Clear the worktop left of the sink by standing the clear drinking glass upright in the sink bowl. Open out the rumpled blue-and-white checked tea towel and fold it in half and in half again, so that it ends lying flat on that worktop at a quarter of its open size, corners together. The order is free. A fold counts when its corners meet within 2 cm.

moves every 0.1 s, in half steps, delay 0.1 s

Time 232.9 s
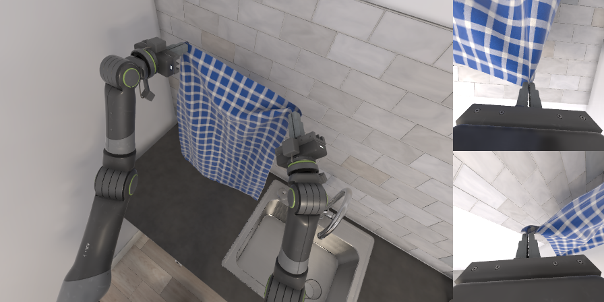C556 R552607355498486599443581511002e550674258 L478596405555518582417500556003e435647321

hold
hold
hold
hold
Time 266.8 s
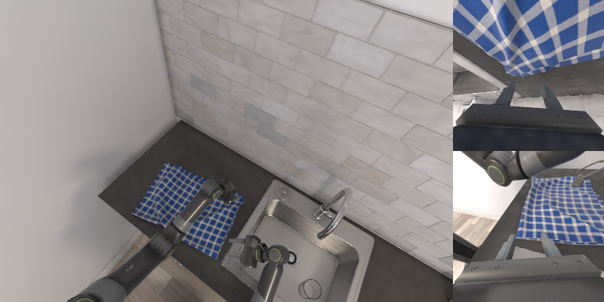C556 R519756303419555520524500597053e536751228 L531763368555578531451500587056e452741299

L512504492
hold
hold
hold
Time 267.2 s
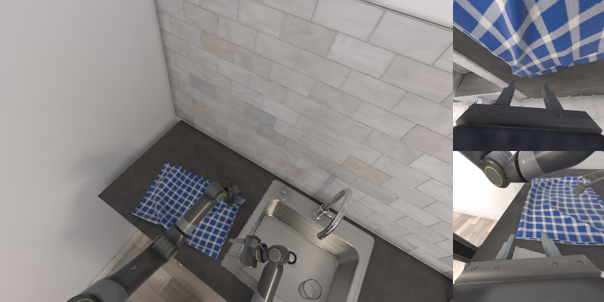C556 R518756303419555520524500597053e536751228 L534764367556577530453500588056e455740298

hold
hold
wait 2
L495508503503484496513
L489518505505470493518
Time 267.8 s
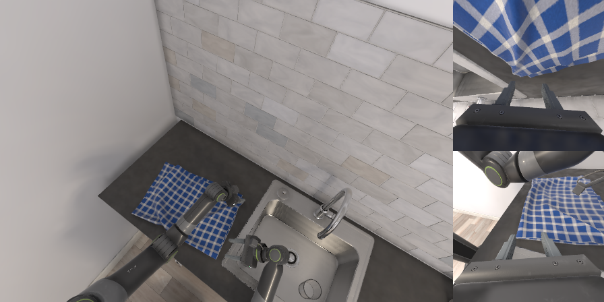C556 R519756303419555520524500597053e536751228 L534764367556577531451500587056e455740298

L492522502505474493500
L495520503504484496500
L498520501501492497500
L499520498
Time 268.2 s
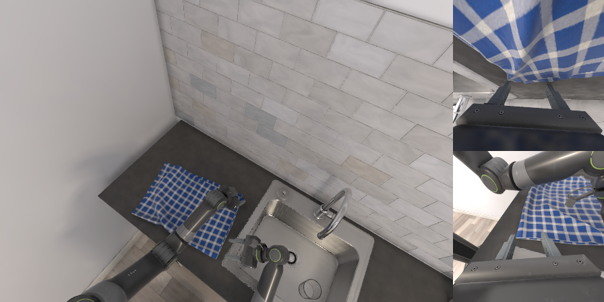C556 R519756303419555520524500597053e536751228 L533769368553573543437500578074e455746292

L499512498
L496508497
hold
hold
L496508497499500503490
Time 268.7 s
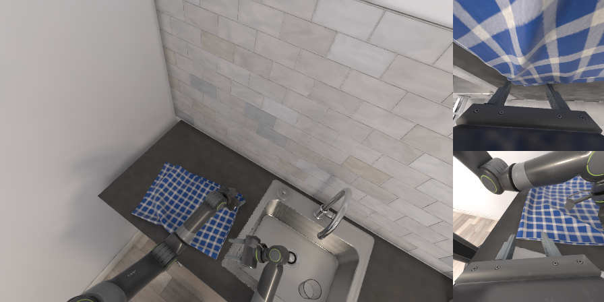C556 R518756303419555520524500597053e537751228 L533771369554572543437500578074e455746292

L496508497499500503490
L496508497499500503490
hold
L496508497499500503490
L496508497499500503490
